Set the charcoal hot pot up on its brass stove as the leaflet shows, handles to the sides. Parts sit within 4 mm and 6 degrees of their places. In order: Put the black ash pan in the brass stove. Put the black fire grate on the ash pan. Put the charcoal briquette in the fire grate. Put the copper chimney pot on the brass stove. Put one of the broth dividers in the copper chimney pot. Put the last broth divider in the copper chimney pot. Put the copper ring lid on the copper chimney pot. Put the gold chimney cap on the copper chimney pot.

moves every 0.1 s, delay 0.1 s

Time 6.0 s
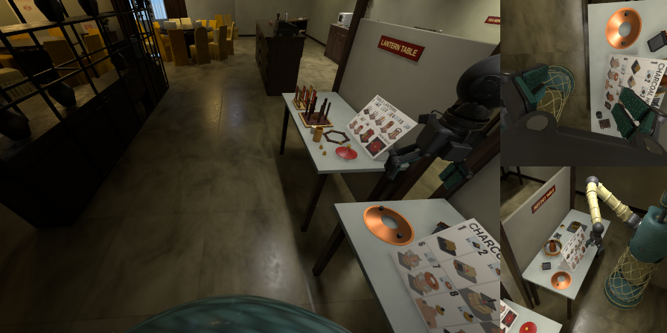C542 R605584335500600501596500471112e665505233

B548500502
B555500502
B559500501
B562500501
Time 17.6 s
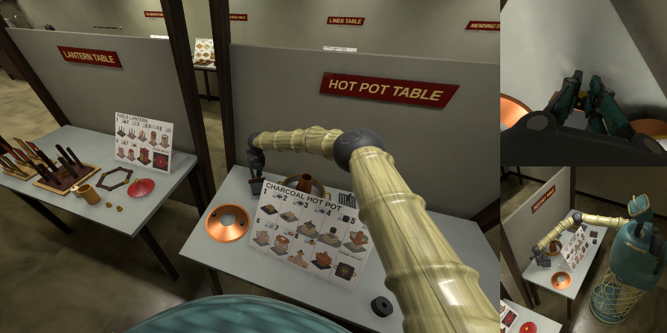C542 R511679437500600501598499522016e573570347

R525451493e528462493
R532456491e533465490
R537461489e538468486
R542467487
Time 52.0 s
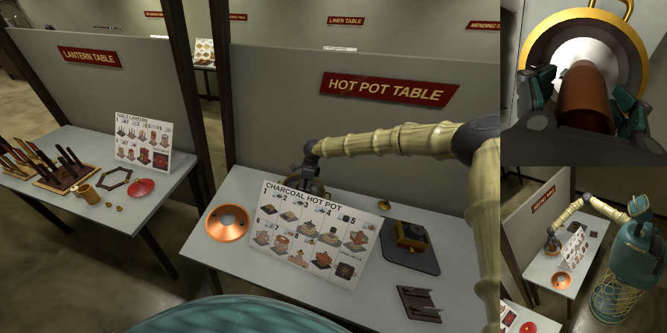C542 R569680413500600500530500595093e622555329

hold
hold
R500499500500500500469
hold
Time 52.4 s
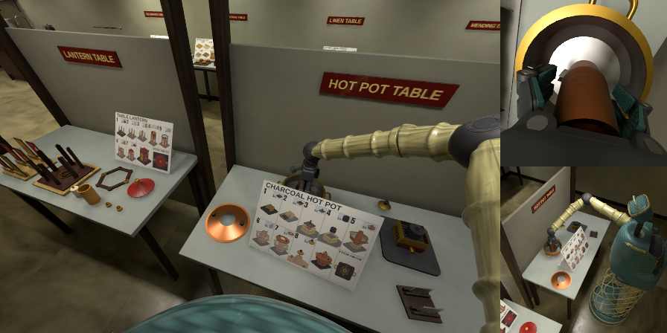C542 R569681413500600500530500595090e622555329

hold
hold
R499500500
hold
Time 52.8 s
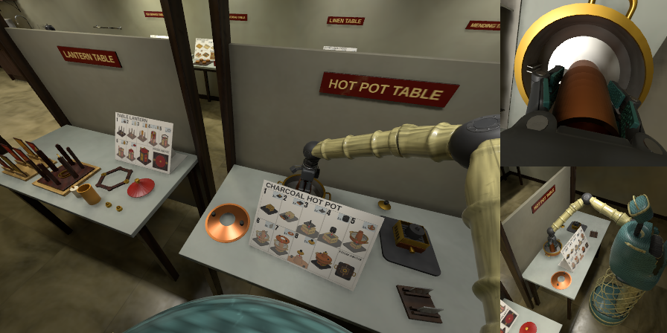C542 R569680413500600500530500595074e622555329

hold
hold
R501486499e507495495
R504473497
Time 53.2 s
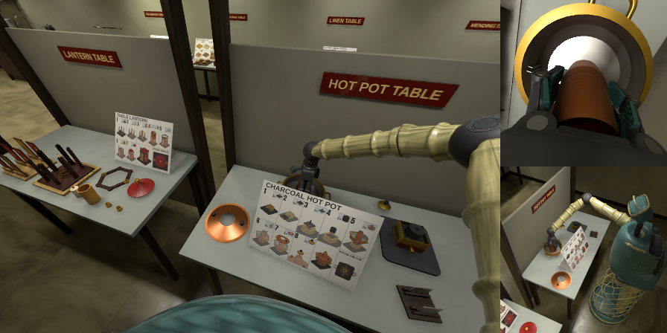C542 R569680412500600500530500595074e623555328

R517462492
R529457483
R538461478e535475468
R542469476
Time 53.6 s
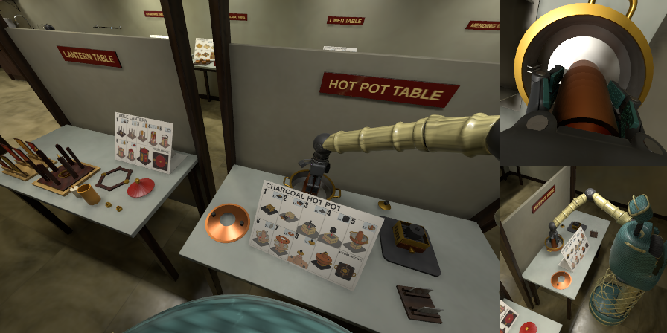C542 R581665406500600500530500595074e633545318

R544476474500501501500
R544477474
R545478473e532490464
R545479474e531492463
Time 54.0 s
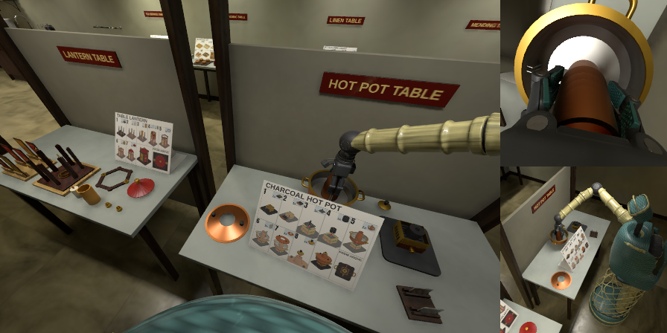C542 R600656395499600500530500595074e648538302

R547481473500501499500e529491461
R546482473e527493461
R545482473
R545482473
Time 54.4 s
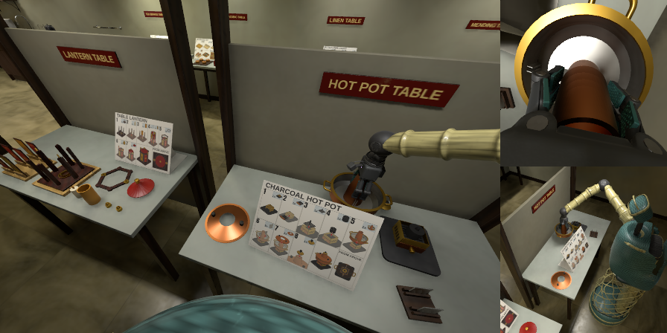C542 R621650383500600500531500595074e660535285

R545483474500501500500e523499460
R545484474e522503460
R545486473
R545487473
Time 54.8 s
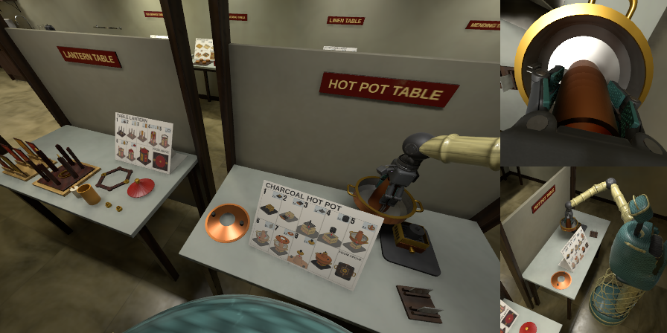C542 R641645371500600500531500595074e670536266

R545488473e517506461
R545489473e516508461
R546495473e514509463
R543500475500501500500e512512468
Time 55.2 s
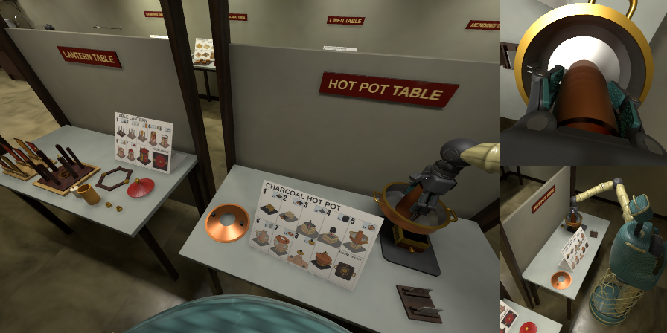C542 R661643360500600500531500595074e677539249

R531507481
R518511489
R507507495
hold
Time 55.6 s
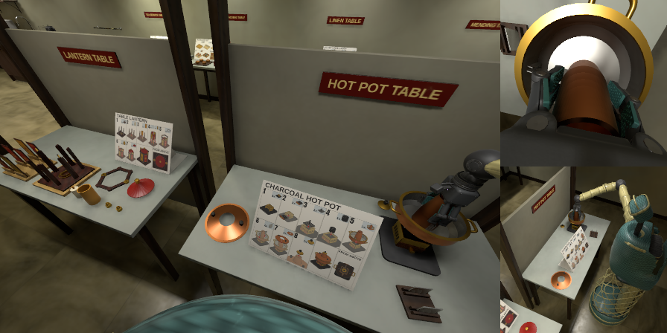C542 R671649354499600500532500595074e678543244

hold
hold
hold
R498496501
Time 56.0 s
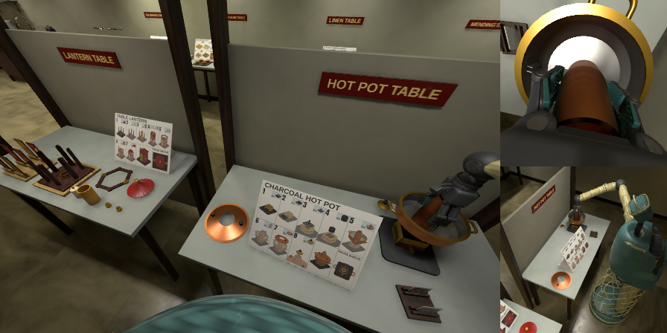C542 R670649354500600500532500595074e678543244

hold
hold
hold
hold
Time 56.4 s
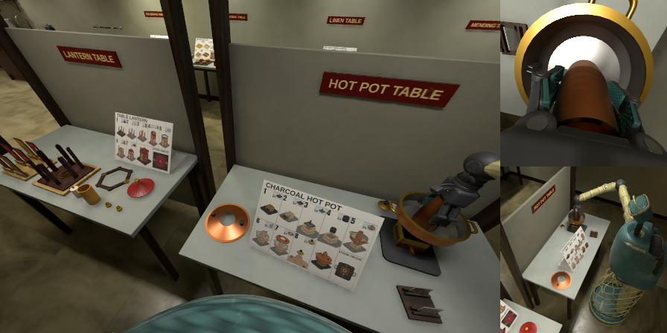C542 R671649354500600500532500595074e679543244

hold
R496494499
hold
hold
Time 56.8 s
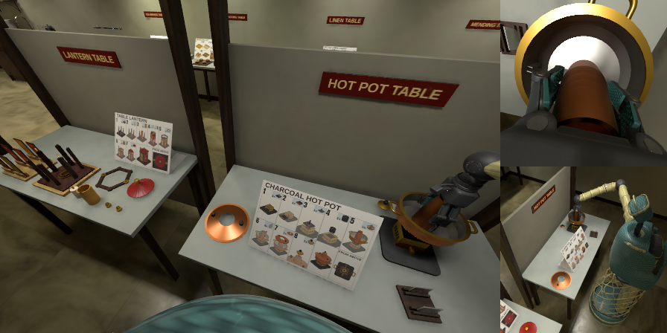C542 R671649354500600500532500595074e679543244

R499495500
hold
hold
hold
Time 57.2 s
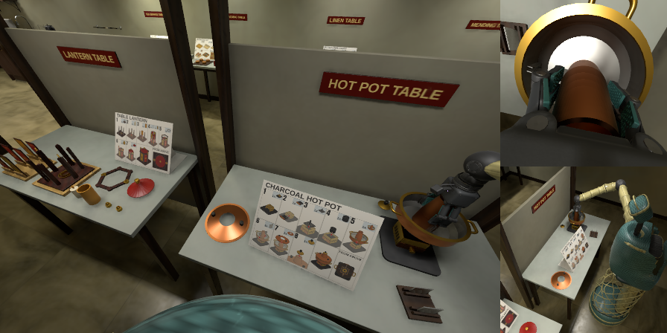C542 R671649354500600500532500595074e679543244

hold
hold
hold
hold
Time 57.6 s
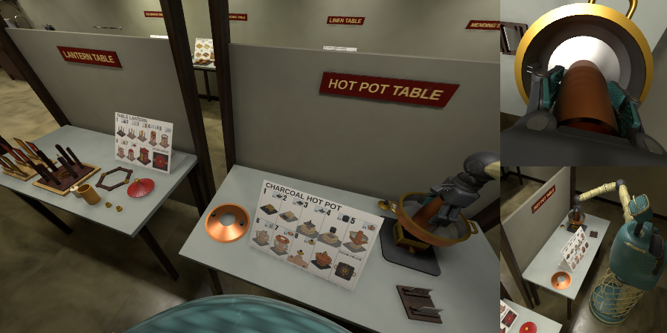C542 R671649354500600500532500595074e679543244

R498494500
R497494500
hold
hold
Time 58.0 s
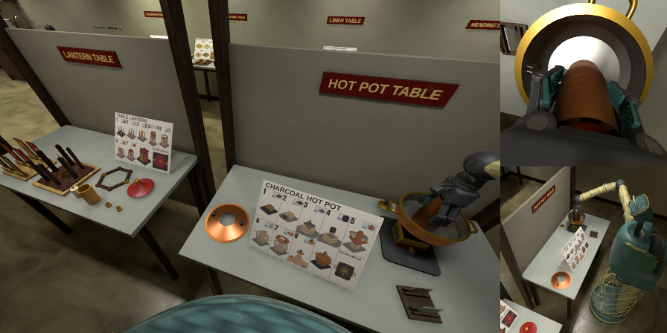C542 R671648354500600500532500595074e679543244

hold
R499502499500500499500
R499509499
R499514499500500499500
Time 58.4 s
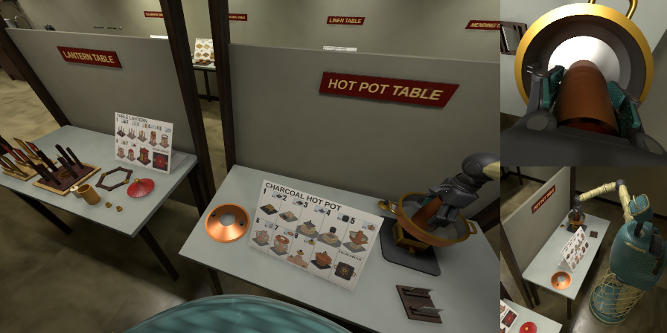C542 R671651354501600500532500595074e679543245

R499515499
R499514499e501508505
R498512499
R498510499
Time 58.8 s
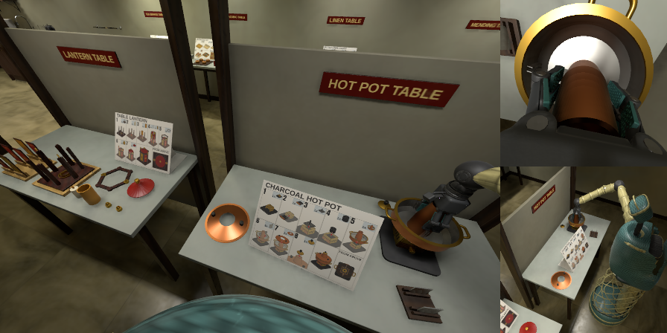C542 R671660354501600500532500595074e679546247

R498506499
R498504499
R499502499
R499500500
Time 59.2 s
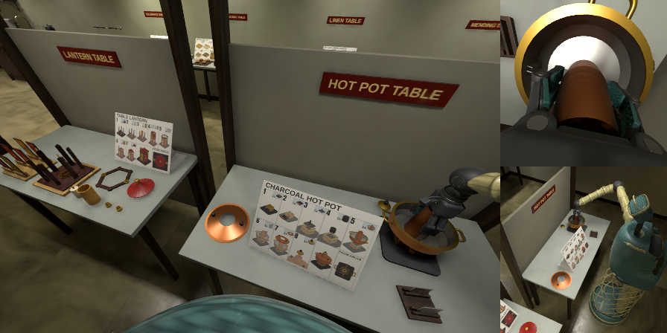C542 R671664354501600500532500595074e679548249

hold
hold
R499496500
hold
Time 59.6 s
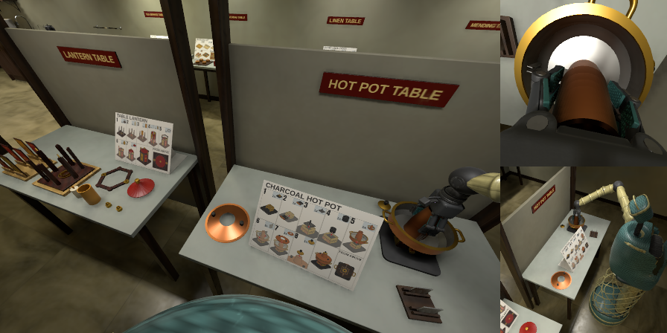C542 R671664354501600500532500595074e679547249

hold
hold
hold
R499495500
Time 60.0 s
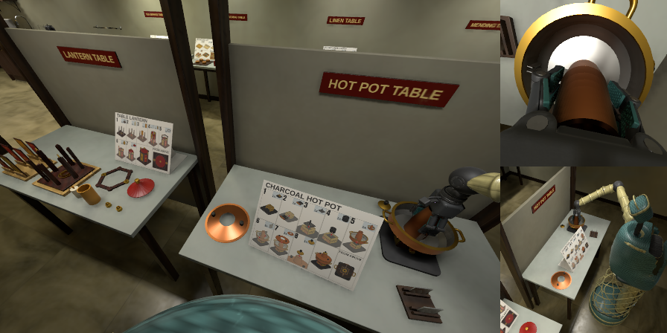C542 R671664354501600500532500595074e679547249

hold
hold
R498499499500500500518
R498500499
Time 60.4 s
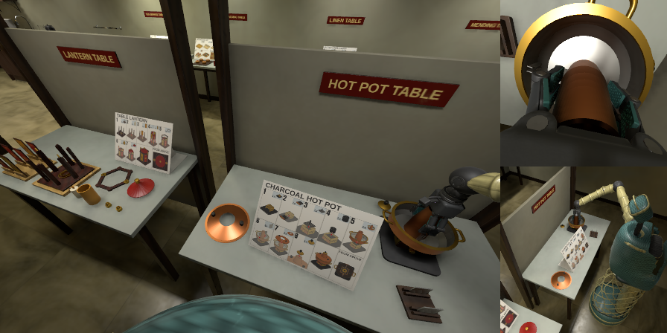C542 R671664354501600500532500595076e679547249

R499501498
R500502499
hold
hold
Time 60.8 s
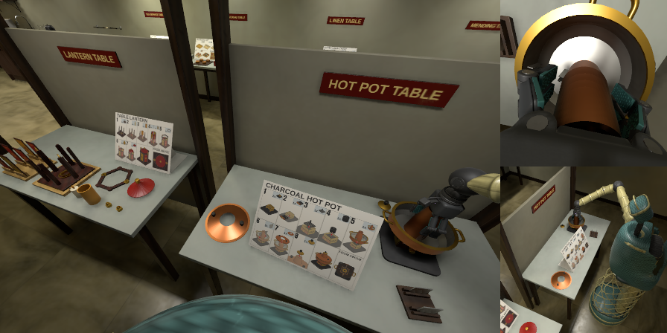C542 R671665354501600500532500595092e679548249

R499497499
R499485499
R499473500
R499466501e500490490
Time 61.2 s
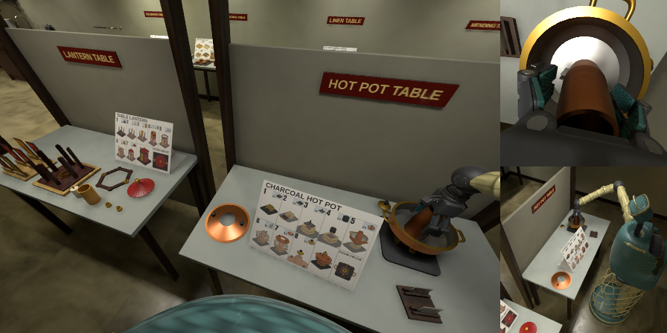C542 R671659354501600500532499595092e679545247

R499464500e500490489
R499463500e499488489
R499462499e499489489
R498457496499499500500e500490485
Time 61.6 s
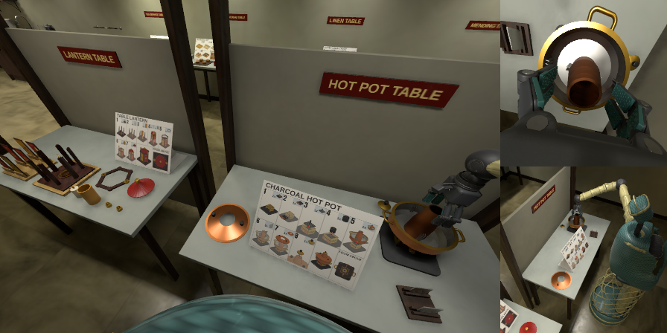C542 R671642353501600500532499595092e679540241

R495456491500497500464e501491479
R489466479500496500500e503496471
R484482467499497500500e506506464
R481502460499497500500e508516461
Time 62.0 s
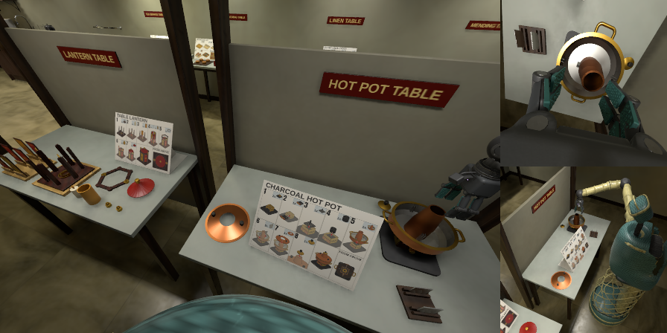C542 R667628344501600500528499596055e681540229

R481519457500496500500e508523460
R481529458500496501500
R481532460499496501500
R481534462499496500500
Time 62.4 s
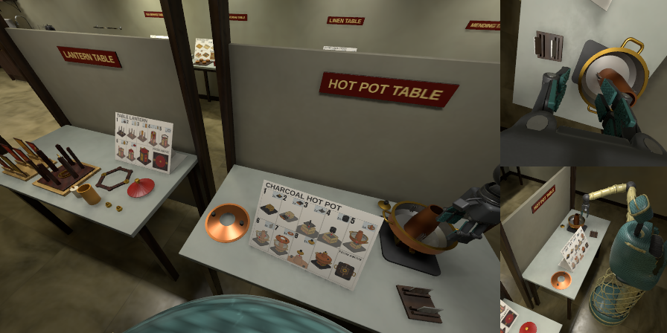C542 R659639326501600501522499598056e684551212

R482535463499496500500
R483537464499496501500
R484539466500496501500
R486540471500496500500
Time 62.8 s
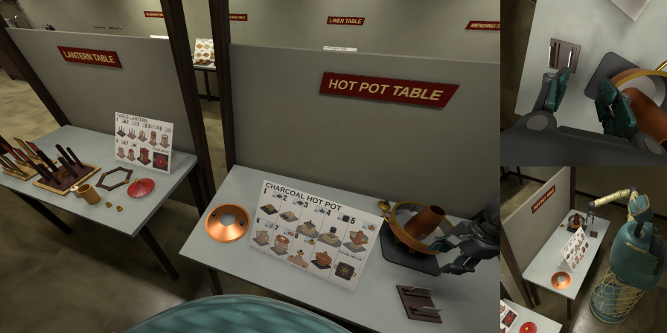C542 R652656310500600500516500599056e685566199

R488540475500497500500
R491535484499497501500
R495526492
R498513497500499500500
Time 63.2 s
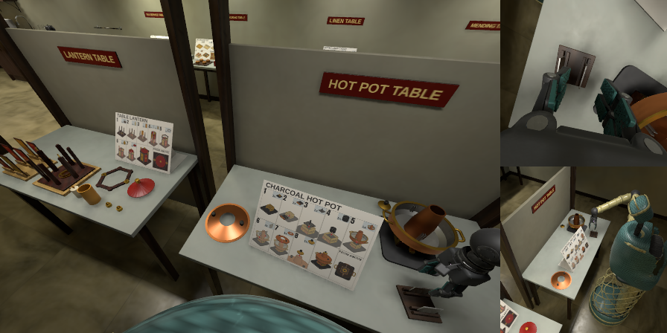C542 R648671303500600500512500599056e685570197

hold
hold
R499499500
R499500501
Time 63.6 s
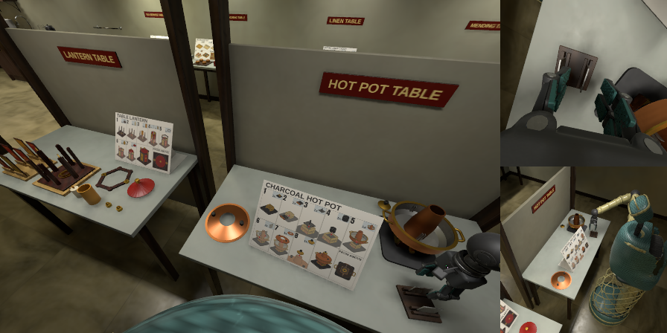C542 R648672303500600500511500599056e685571196

hold
hold
hold
hold
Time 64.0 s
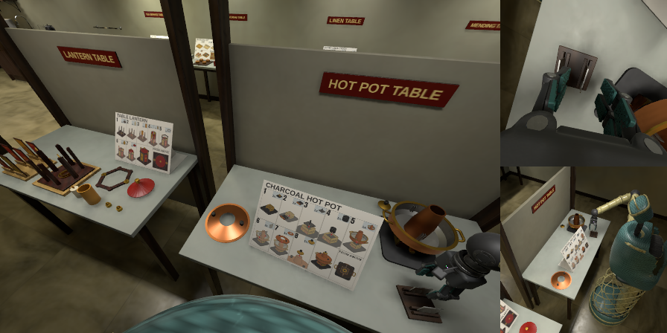C542 R648672303500600500511500599056e685571196

hold
R500500502
hold
hold
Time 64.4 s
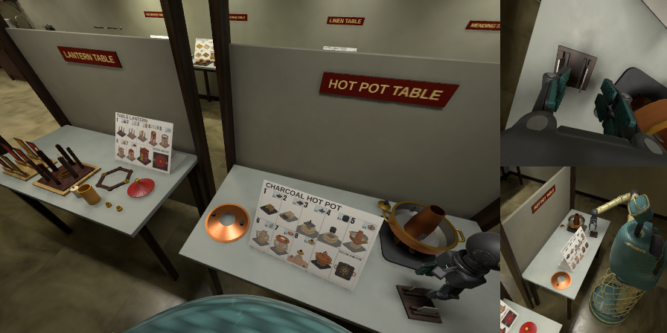C542 R648672303500600500511500599056e685570197

R499500500
hold
R500503500500500500468e500503501
R501513500500501500500
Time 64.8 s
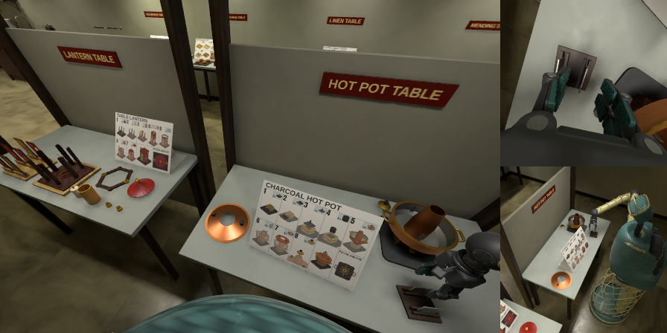C542 R648673303500600500511500599056e685570198

R501521500
R501521500
R499516500
R499508500500501499500
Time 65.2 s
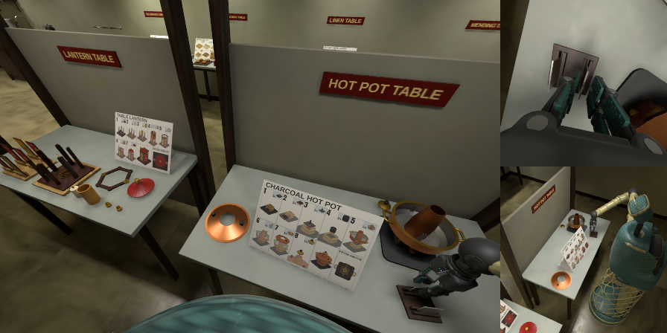C542 R649681303500600500512500599024e685567203

hold
R500499500500500500500
R499499500500500500476
R499500500500500500500
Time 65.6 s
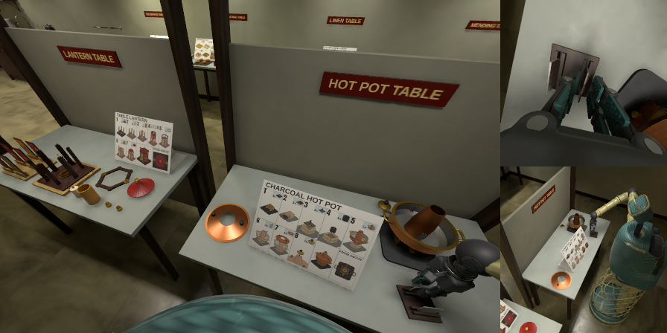C542 R649682303500600500513500599019e685566205

hold
hold
hold
hold
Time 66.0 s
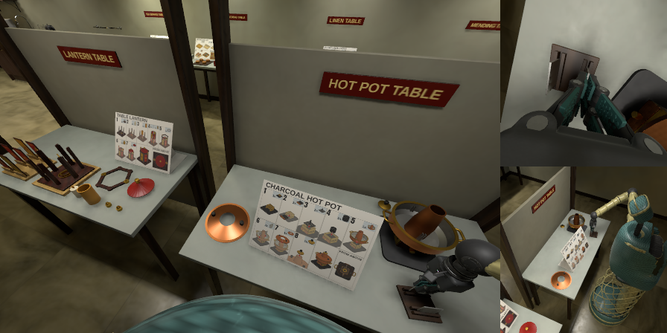C542 R649682303500600500513500599002e685566205

hold
hold
R500491500
R500481500
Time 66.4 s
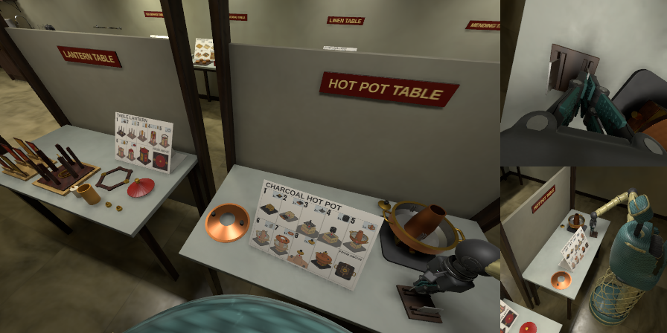C542 R649680303500600500513500599002e685567203

R499474500
R498471500
R499475500
R500482500
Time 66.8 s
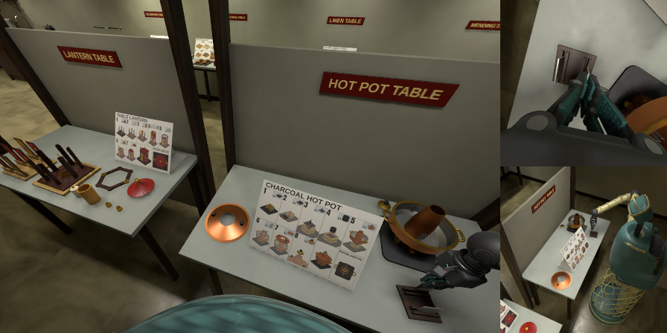C542 R649669303500600500513500599002e685571195

R500491500
R499497501
hold
hold
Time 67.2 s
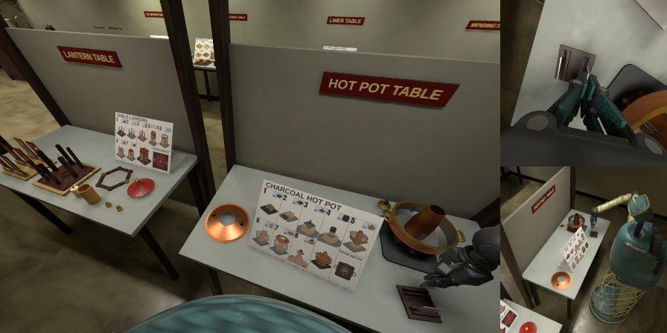C542 R649667303500600500513500599002e684572194

R500487502500491500500
R502474506500481500500
R506465514500473500500
R510462522500467500500
